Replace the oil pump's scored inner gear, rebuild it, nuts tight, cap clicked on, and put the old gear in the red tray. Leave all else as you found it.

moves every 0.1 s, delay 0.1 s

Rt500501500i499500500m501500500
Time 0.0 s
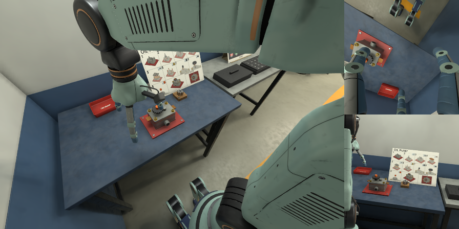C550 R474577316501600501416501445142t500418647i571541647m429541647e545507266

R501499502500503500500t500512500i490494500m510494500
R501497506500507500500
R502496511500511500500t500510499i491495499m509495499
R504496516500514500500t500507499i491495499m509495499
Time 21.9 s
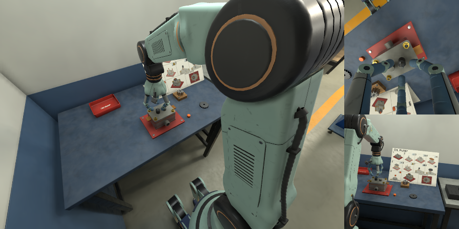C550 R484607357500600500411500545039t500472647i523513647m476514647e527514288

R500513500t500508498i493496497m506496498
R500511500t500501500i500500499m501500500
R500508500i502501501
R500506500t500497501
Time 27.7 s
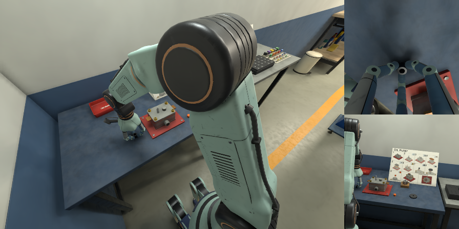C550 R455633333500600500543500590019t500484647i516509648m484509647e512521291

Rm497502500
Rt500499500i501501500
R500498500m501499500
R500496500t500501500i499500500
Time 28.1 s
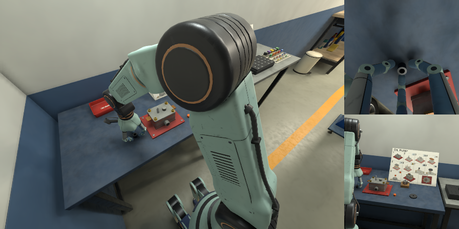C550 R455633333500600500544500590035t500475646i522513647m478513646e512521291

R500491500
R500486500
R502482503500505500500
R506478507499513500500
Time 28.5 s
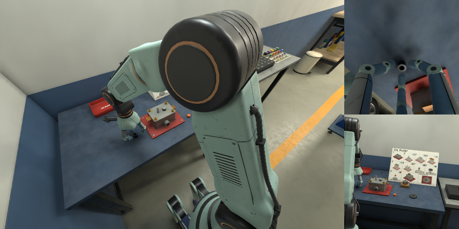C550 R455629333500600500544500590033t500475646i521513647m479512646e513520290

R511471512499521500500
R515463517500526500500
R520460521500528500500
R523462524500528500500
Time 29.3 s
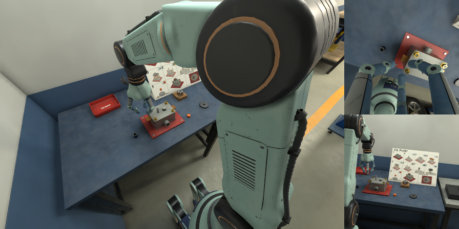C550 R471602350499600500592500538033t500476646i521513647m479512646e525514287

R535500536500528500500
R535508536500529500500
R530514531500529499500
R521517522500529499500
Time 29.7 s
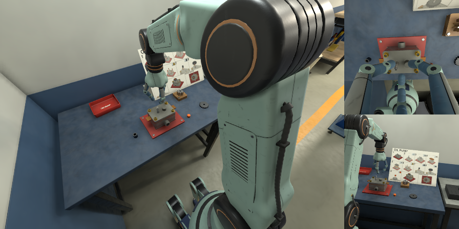C550 R484600364499600500600501501033t500476646i521513647m479512646e526516292

R512516513501525499500
R507511507501519499500
R504506503500511500500
R501503501500504500500
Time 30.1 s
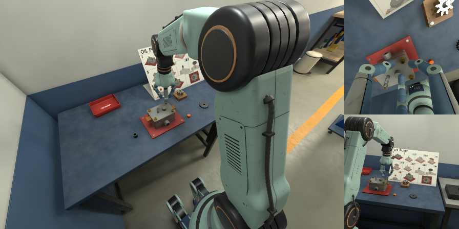C550 R493607373500600500591500459033t500476646i521513647m479512646e526519297

hold
hold
hold
hold
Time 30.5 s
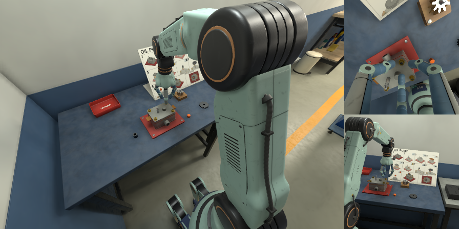C550 R493608373500600500590500456033t500476646i521513647m479512646e526519298

R500503500t500505500i495497500m504498500
R500506500500499500500
R500509500t500504500m504498500
R500511500t500503499i495497498m504497499
R500511500t500500501i499499500m500499500
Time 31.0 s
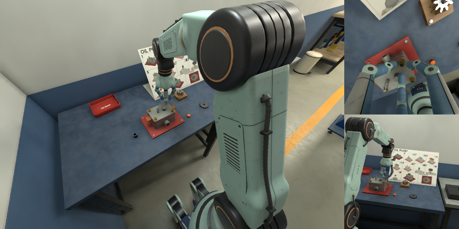C550 R493610373500600500590500456024t500480646i517510647m483510646e526519298

R500509500t500500501i501500500m500500501
R500505499m500501501
R500502500
Rt500500499
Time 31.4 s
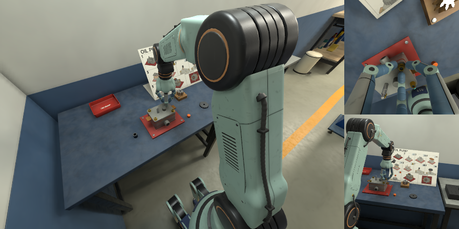C550 R493614373500600500590500456022t500481647i516509646m483510647e525520299

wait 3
Rm500499499
hold
hold
R500500500500498500500t500504500i496498500m504498500
R500500500500494500500
R500501500500487500500t500504500i496498500
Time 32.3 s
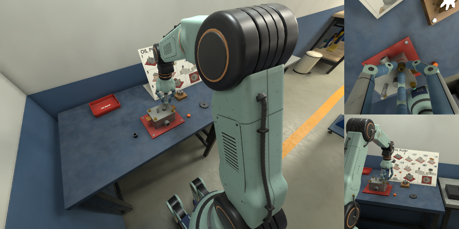C550 R493614373500600500591500458021t500482646i516509647m485509646e525520299

R500500500501478500500t500504500i496497500m504498500
R500500500501463500500t500502500i497498499m503498499
R500500500500449500500t500510494i486492491m515492491
R500501500500442500500t500518489i477485482m524487483
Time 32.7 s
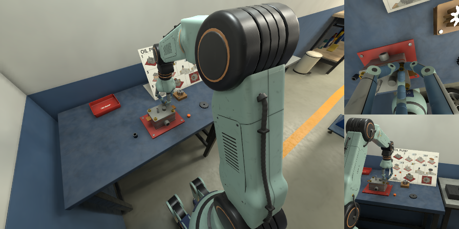C550 R493614373500600500600500491013t500486647i512508647m487506647e525520299

R500501500501441500500t500522486i474484479m528486478
R500499500501441500500t500522486i474485479m528485478
R500499500500441500500m527484478
R500501500500442500500
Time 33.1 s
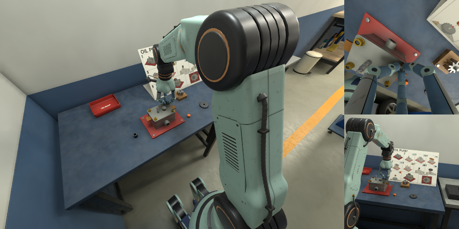C550 R493614373500600501570500572006t500488645i509505644m491506645e525520299

R500504500500441500500t500516490m524486480
R500504499500441500500
R500504499500441500500
R500504499500441499500
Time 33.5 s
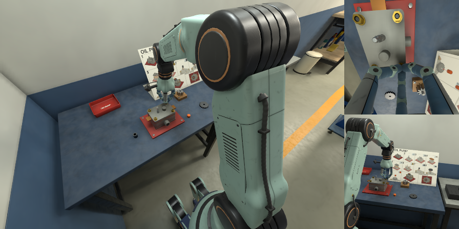C549 R493613373500600501500499600000t500493642i507504643m493504643e525520299

R501504499500441499500
R501504500500441500500
R501504500500441500500
R501504500500442499500
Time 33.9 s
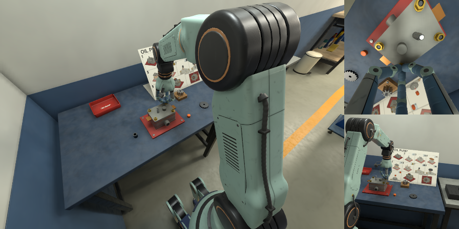C549 R493613373499600501416499554000t500493643i507504643m493504644e526520299

R501504500500441499500
R501504500500441500500
R501504501500441500500
R501504501501441500500
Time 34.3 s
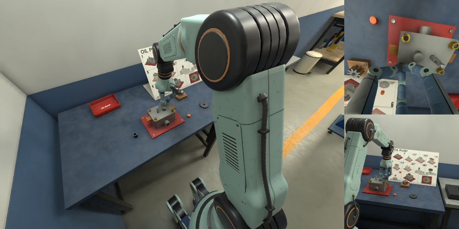C549 R493613373500600500405500469000t500493643i507504643m493505644e525520299

R501504501501441500500
R501504501501441500500
R501505501500446499500
R501505501500466499500
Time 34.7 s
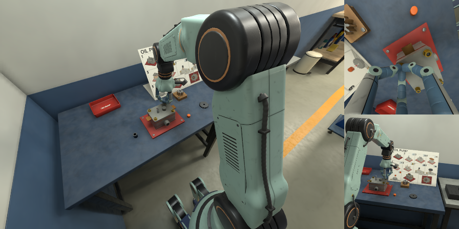C549 R493613373499600500464500407000t500493643i507504643m493505644e525520299

R500505502500487500500
hold
hold
R500502501i476486480
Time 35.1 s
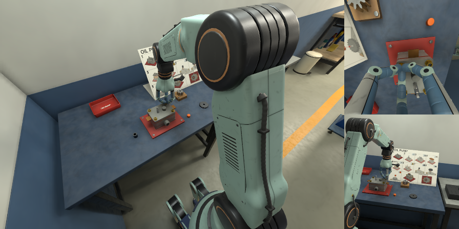C549 R493613373500600500495500400000t500493643i507504643m493505644e525520299

R500500501500505500500t500510494i483490487m517489487
R500497501500526500500t500498500i497498497m503498497
R500495502500548500500t500490503i507504502m492504502
R500491502500558500500t500489504i509505503m490505503
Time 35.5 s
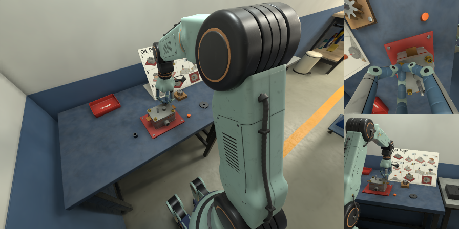C550 R493613372500600500479500402000t500492643i507504644m493505644e526520299

R501490500499560500500i509505504
R500493500499560500500i504503502m496502502
R500498500499559500500
R500500500499559500500
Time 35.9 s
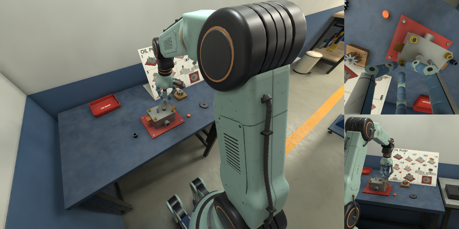C550 R493609373500600500407500464021t500482647i516509647m484509647e526519298

R500500500499559499500
R500500500500560499500
R500501500500559500500
R500500500499559501500
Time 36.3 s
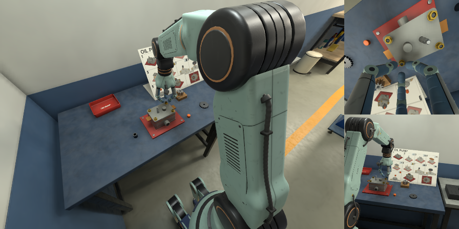C550 R493609373500600500414500551021t500482647i516510647m484509647e526519298

R500500500499559500500
R500500500500559500500
R500500500500559500500
R500500500499560500500
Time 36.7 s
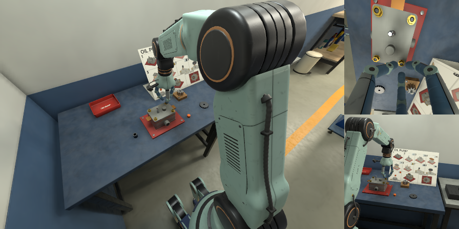C550 R493609373500600500485500599021t500482647i516510647m484509647e526519298

R500500500499559500500
R500500500500559500500
R500500500500560500500
R500500500499560500500
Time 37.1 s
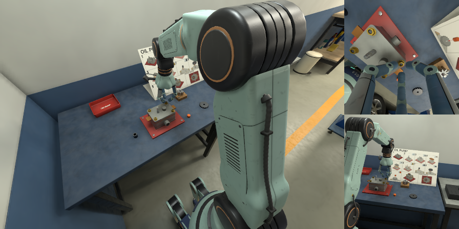C550 R493609373500600500568500573021t500482647i516510647m484509647e526519298

R500501500499559500500
R500506500500560500500
R500510500500560500500
R500511500500559500500
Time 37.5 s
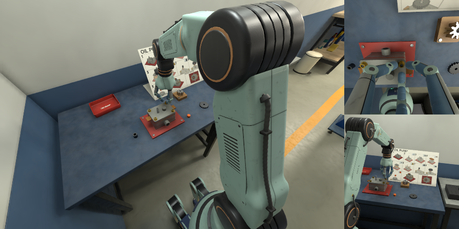C550 R493611373500600500600500493021t500482647i516510647m484509647e526519298

R500510500499555500500
R500506499499534500500
R500502500
hold
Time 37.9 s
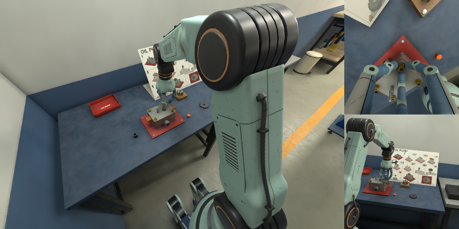C550 R493614373500600500575500434020t500482647i516510647m485509647e525520299

hold
R500500500501498500500t500505500i496497500m504497500
R500500500501493500500
R500500500500473500500t500505500i496497500m501500500
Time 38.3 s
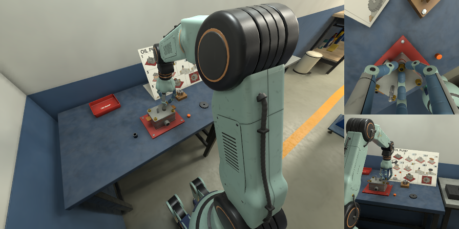C550 R493614373500600500577500436017t500484647i514508647m485508647e525520299

R500501501500452500500t500502499i496498498m505498498
R500501500501443500500t500511494i487492492m514492492
R500500499501441500500t500517490i479487485m523487485
R500500500501441500500t500521488i476485482m527486481
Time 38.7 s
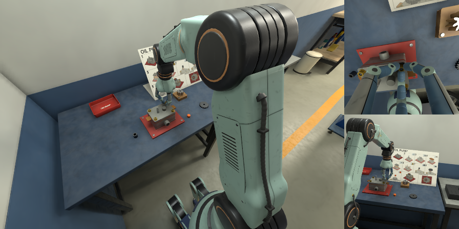C550 R493614373500600500600500501009t500487646i510506646m489506646e525520299

R500500500501441500500t500521487i474486480m526485480
R500499500500440500500t500521487
R500499500500441500500m524484481
R500500501500441500500t500520488i474487481m523484481
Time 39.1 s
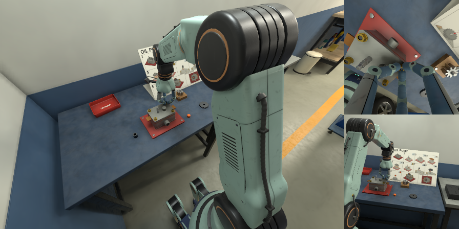C550 R493614373500600500562500579007t500489645i510505645m491507645e525520299

R500500500501441500500
R500500500501441500500
R500500500500442500500
R500500500500441500500
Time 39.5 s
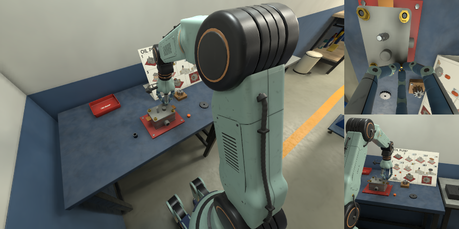C550 R493614373500600501478500598007t500488645i510505645m491506645e525520299

R500500500500441500500
R500500500500441500500
R500500500500441500500
R500500500501441500500
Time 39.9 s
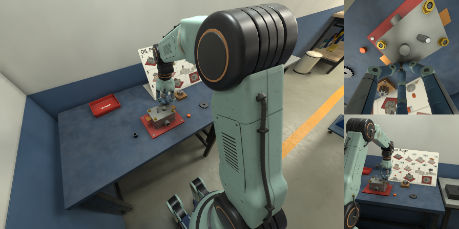C550 R493614373500600500410500545007t500488645i510505645m491506645e525520299

R500500500501441500500
R500500500500441500500i474488481m523483482
R501500500500441500500
R501500500501441500500
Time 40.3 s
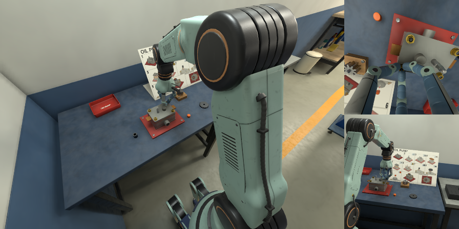C550 R493614373500600500409500458007t500489645i510505645m490506645e525520299

R500500500501442500500
R500500501500441500500
R500500501500445500500t500519488i476487482m523484481
R500500500501465500500
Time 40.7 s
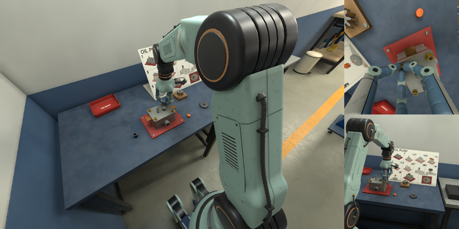C550 R493614373500600500474500403007t500489645i510506645m490506646e525520299

hold
Rt500517491i479488485m521486485
Rt500513493i483490489m517489488
Rt500510495i487493492m513491492
R500498501t500504498i495498497m505497497
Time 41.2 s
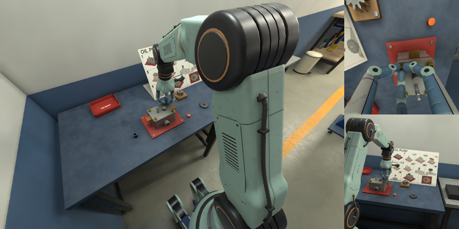C550 R493614373500600500494500400007t500488646i510506645m490505646e525520299

R500495501500504500500t500499500i500501500m499500500
R500494500500525500500t500497500i502502500m498501500
R500493500499547500500t500497500i502501500m498501500
R500492500499557500500m497502500
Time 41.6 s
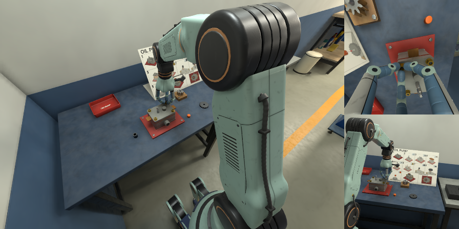C550 R493613373500600501479501402011t500487646i511507646m488506646e526519299

R500491500499559500500t500498500i503501500
R500494500500560500500t500497500i503501500m498502500
R500498500500559500500i502501501
R500500500499559500500t500498501i502501501
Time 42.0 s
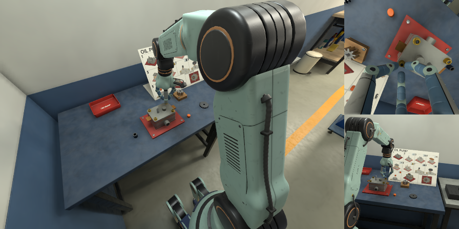C550 R493609373500600500411500454017t500484646i514508646m485508646e526519298

R500500500499559500500
R500500500499559500500
R500500500499559500500
R500500500500559500500
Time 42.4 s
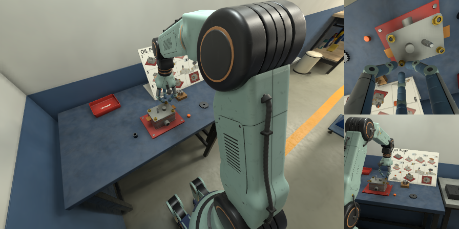C550 R493609373500600500409500540021t500481647i516509647m485509646e526519298

R500500500500559500500
R500500500499560500500
R500500500499559500500
R500500500500559500500
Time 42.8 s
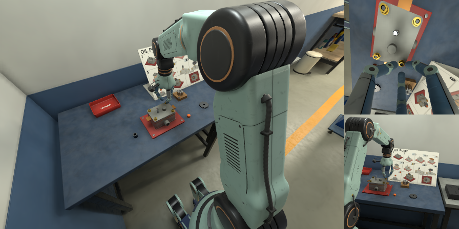C550 R493609373500600500474500597021t500481647i516509647m485509646e526519298

R500500500500559500500
R500500500500559500500
R500500500499560500500
R500500500499559500500
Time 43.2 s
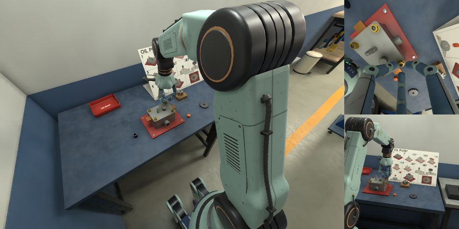C550 R493609373500600500559500580021t500481647i516509647m485509646e526519298

R500501500500559500500
R500505500500559500500
R500510500500560500500
R500512500500559500500
